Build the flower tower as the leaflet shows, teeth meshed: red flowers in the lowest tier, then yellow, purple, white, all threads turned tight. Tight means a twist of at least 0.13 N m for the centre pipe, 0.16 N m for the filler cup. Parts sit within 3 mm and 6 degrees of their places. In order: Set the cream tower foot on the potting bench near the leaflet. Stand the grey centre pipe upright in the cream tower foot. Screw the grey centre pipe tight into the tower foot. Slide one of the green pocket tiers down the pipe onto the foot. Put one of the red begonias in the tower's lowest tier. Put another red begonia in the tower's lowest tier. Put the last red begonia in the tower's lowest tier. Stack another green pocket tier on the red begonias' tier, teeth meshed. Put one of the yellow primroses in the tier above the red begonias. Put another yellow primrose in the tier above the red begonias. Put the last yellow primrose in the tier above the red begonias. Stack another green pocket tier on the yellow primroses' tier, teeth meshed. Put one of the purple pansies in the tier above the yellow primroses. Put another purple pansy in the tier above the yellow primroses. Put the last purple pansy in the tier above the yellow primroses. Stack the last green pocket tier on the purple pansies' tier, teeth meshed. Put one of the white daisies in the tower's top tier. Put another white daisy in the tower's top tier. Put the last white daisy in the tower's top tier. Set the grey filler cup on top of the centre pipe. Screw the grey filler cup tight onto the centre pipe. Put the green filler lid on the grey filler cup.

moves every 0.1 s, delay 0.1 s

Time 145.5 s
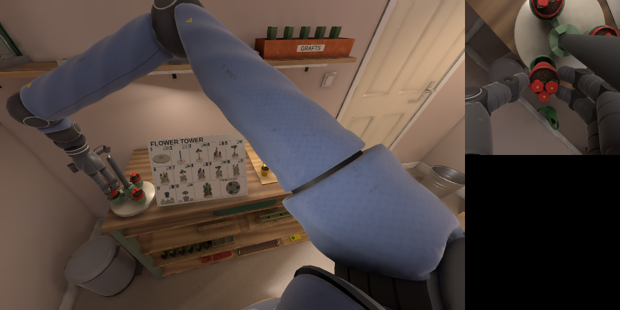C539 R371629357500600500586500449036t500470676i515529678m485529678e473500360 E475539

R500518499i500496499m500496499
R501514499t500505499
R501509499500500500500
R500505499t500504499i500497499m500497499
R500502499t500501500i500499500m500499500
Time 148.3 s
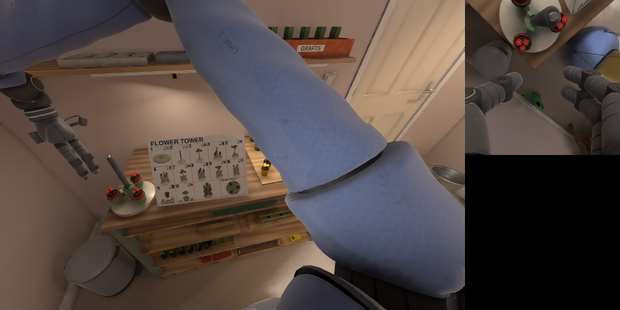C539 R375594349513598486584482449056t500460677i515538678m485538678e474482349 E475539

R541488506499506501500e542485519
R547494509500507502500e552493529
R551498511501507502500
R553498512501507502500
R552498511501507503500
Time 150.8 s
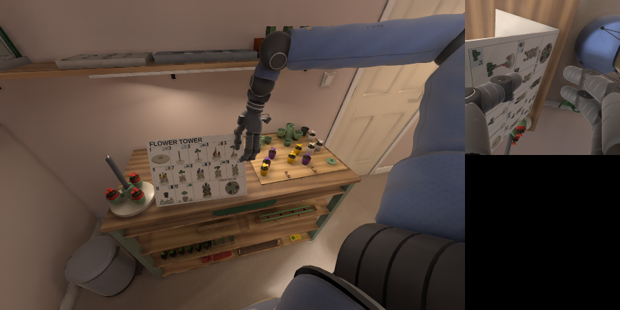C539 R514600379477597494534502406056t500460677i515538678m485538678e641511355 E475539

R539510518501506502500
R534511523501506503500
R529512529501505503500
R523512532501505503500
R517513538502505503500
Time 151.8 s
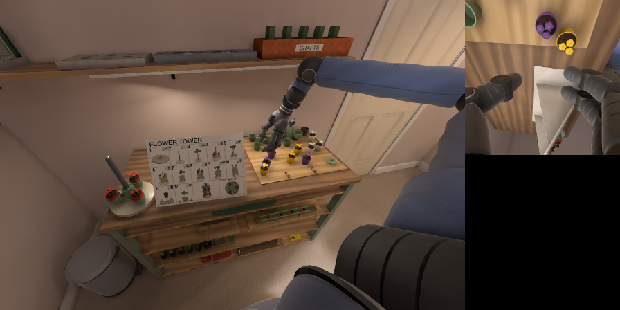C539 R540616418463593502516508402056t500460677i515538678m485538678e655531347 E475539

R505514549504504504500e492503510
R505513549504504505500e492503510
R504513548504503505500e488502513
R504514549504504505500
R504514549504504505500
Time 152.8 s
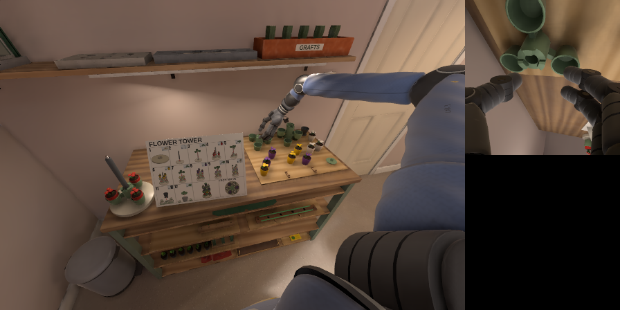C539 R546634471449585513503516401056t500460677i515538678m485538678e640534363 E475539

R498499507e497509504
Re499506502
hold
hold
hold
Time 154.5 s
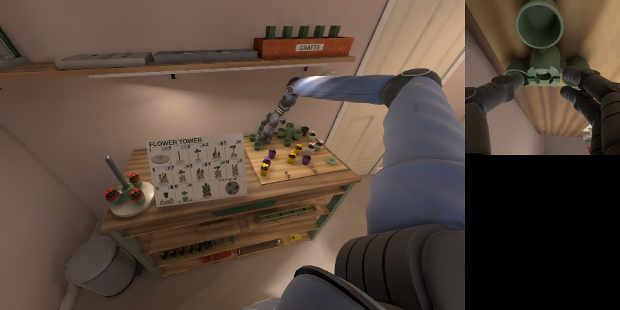C539 R546642474451587500506504400052t500462677i515537678m485537678e630537371 E475539

R500507498t500499500
R499503498t500499500
hold
R499499499
Rt500504500i500496500m500496500
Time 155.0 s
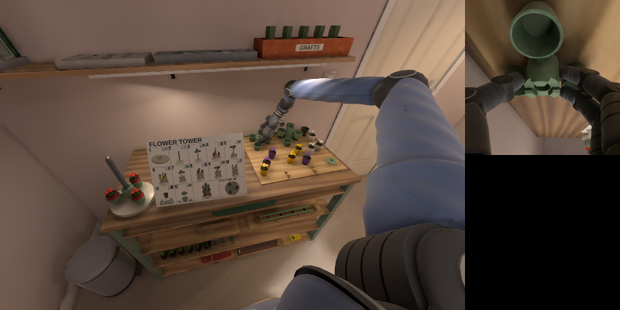C539 R546646474451587497506500400051t500462677i515536678m485536678e626538374 E475539

Rt500505500i500495500m500495500
Rt500505500m500495500
Rt500505500i500495500m500495500
Rt500501500i500495500m500495500
Ri500500501m500499500
Rt500504499i500498499m500498499
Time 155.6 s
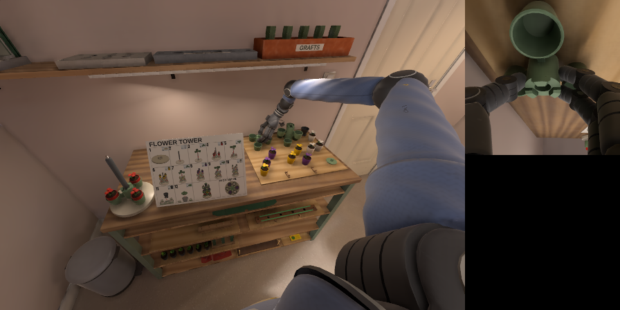C539 R546646474451587497506500400041t500466677i515530678m485530678e626538374 E475539

Rt500509498i500496499m500496499
Rt500511497i500494498m500494498
hold
Ri500493498m500492498
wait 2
R500489498502500500500
R500480496504500501500
R499474488507500504500
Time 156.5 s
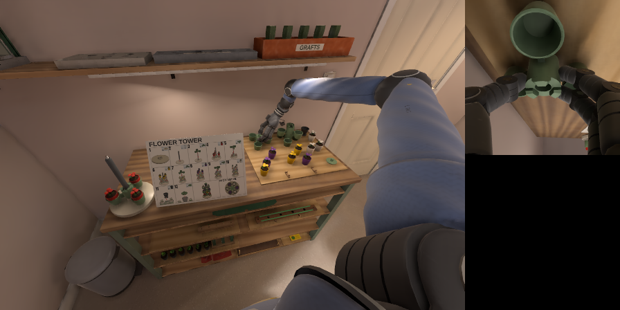C539 R546642473451587500506503400039t500468676i515530678m485530678e629537371 E475539

R499471478508500507500
R500467468505500509500
R498465461503500511500
R497464459502500512500
R498464457501499512500
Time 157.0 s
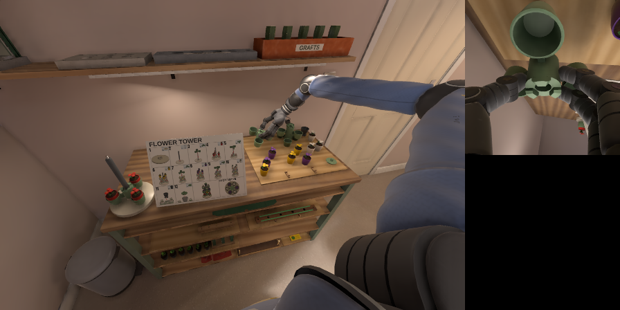C539 R544626459439579508504513401039t500468676i515530678m485530678e648541357 E475539

R497464458501499512500
R497464458501500512500
R497464458501499512500
R497464458501499512500
R496465459500499512500
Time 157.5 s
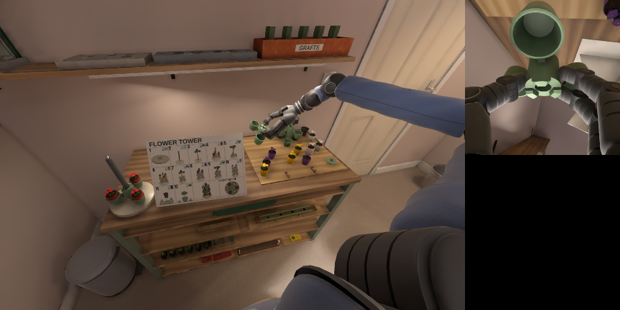C539 R542605434423562511500517402039t500468676i515530678m485530678e670551330 E475539

R495465460500500512500
R491465463499501510500
R486467467498502508500e510514478
R479468472496504507500
R473467475494506506500
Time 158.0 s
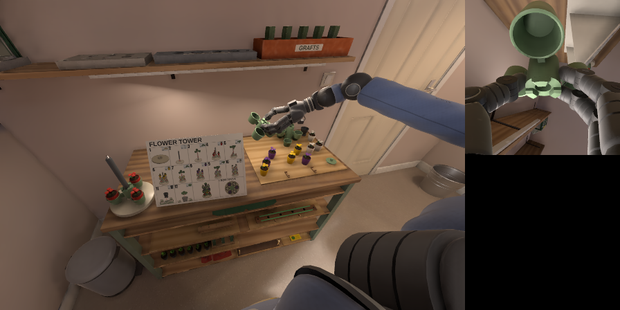C539 R536586416414549514492514401039t500468676i515530678m485530678e677558316 E475539

R469469480493508504500
R464470484491510502500
R458470488490511501500
R454472491489512499500
R453473492488513498500
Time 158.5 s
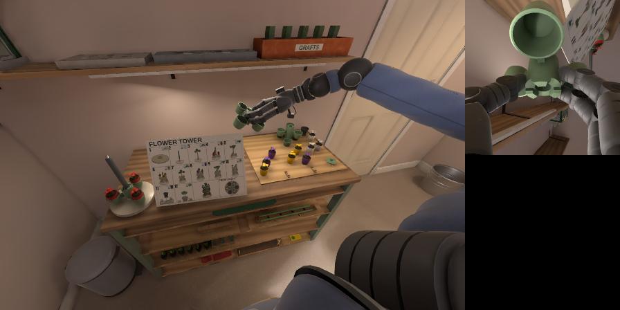C539 R518571409416550521475499403039t500468676i515530678m485530678e675554322 E475539

R452472493488513499500e476467536
R452474491488513499500
R450474488488515499500
R449479485488515499500
R451482484489515500500e462462534
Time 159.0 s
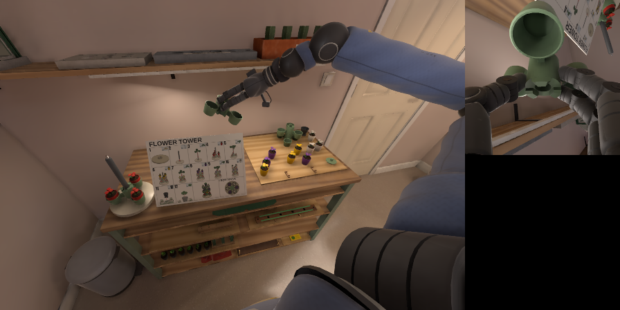C539 R492559405424558529451478416039t500468676i515530678m485530678e659534343 E475539

R451485482490515501500e459459531
R451488479491515501500e454459530
R452491477491515502500e451461527
R453493476492515502500e447465527
R456494476492514502500e444466523
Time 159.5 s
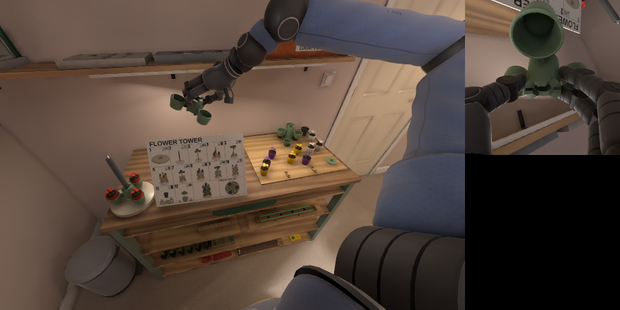C539 R463553393434564540428461442039t500468676i515530678m485530678e626506365 E475539

R457495477492514502500
R458496478493514501500
R460499478494513499500e436462510
R462501479495512498500e436463505
R464502481496511497500e436466501
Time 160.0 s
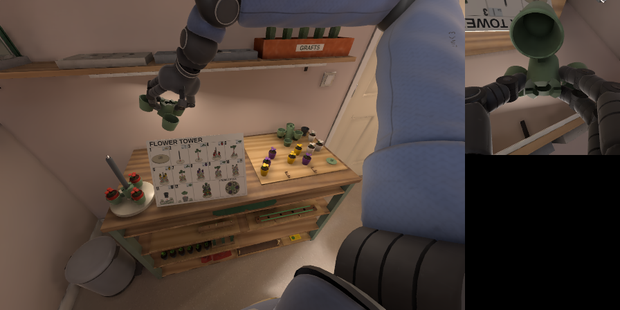C539 R441553382445570546417455468039t500468676i515530678m485530678e590483372 E475539

R466505481496511495500
R467508481496511494500
R468510483497510493500
R468512483497510491500e429480490
R469515483497509490500e428482485
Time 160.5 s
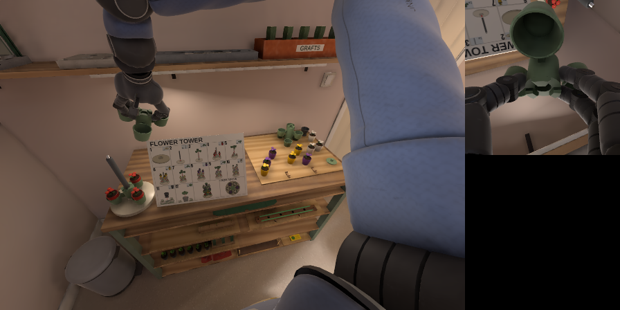C539 R425559374462578550408463487039t500468676i515530678m485530678e559471370 E475539

R469517483498509489500
R470518483498509488500
R469520483498509487500
R470520483498509487500e428497473
R472518484498508488500e434489461
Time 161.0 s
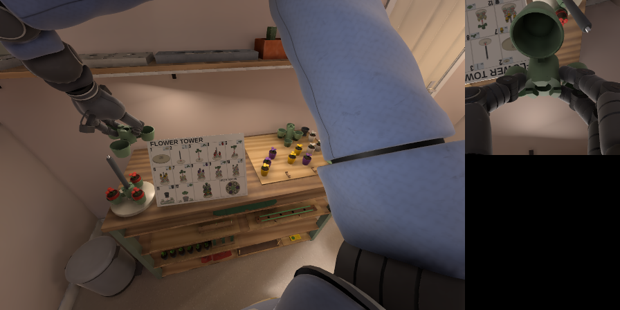C539 R409570366490586550401485505039t500468676i515530678m485530678e518464360 E475539

R476514486499507490500e444487459
R483510490499505493500e460493470
R490505494499502496500e477498483
R496502498e491501494
hold
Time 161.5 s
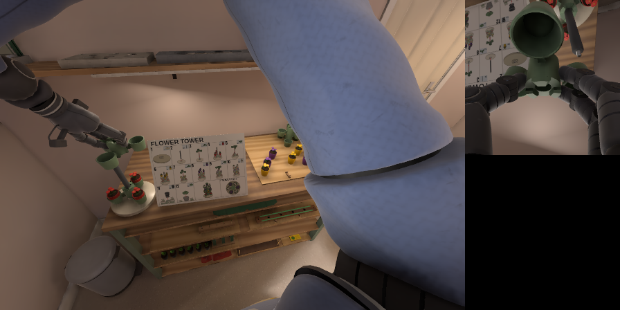C539 R400577361508588548401501515039t500468676i515530678m485530678e491459342 E475539

R501498499
hold
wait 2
R500499498
hold
R500499498500501500500
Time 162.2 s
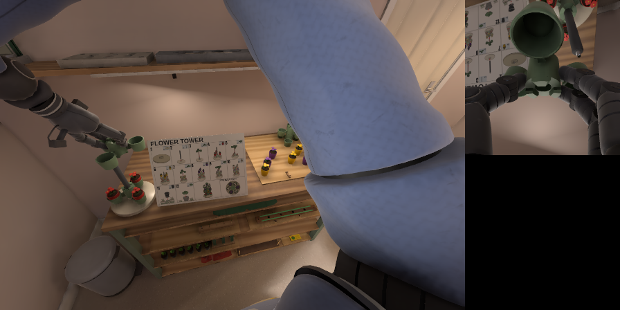C539 R400577361507588548401500515039t500468676i515530678m485530678e492459342 E475539

hold
hold
R495499499e495499496
R489499501t500508498m500494498e490496489
R480500502499500500500i500494499m500494499e482493478
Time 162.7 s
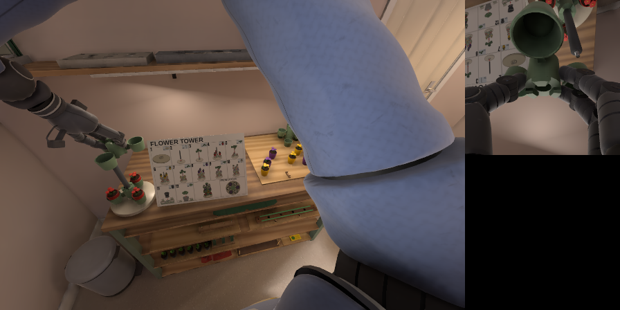C539 R399577361508588547401500516039t500468676i515530678m485530678e490459341 E475539

R473501503t500507499e476493471
R472502504499501500500m500495499e476501480
R476504504e479509493
R484507503t500507498i500495499
R493509501
